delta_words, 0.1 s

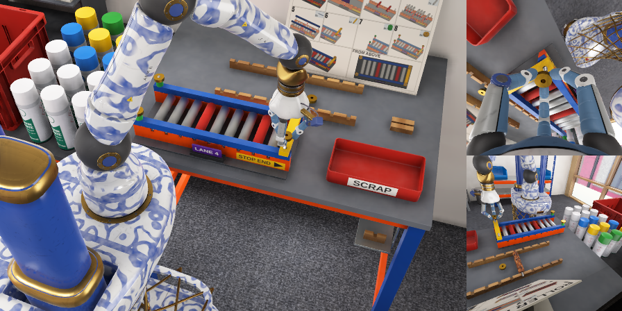R 121 953 903, -1 100 -1, -99 -1 -15, 24, tips 0 -21 146, 17 9 146, -18 10 145. Base. Camera 1077, -1 75 66, 100 1 0

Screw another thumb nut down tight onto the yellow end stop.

R left 1 down 5 near 3 close 15t500506497i495496497m505496497 B500500500
